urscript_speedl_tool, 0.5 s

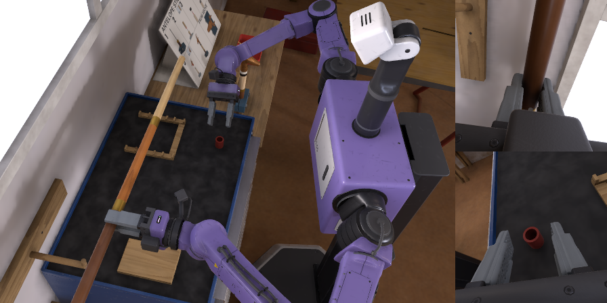R 41 1161 994, -11 53 -84, -96 17 23, 48. L -196 937 509, -98 2 21, -2 -100 0, 22. Base. Camera 1237, 5 80 60, 100 -6 0

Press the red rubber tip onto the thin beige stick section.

speedl(in_tool([-0.004, -0.003, 0.005, 0.01, -0.02, -0.15]), a=5) # right
rq_move(124) # right
speedl(in_tool([0.000, 0.000, 0.000, 0.00, 0.00, 0.00]), a=5) # left
rq_move(254) # left
set_base([0.000, 0.000, 0.000])
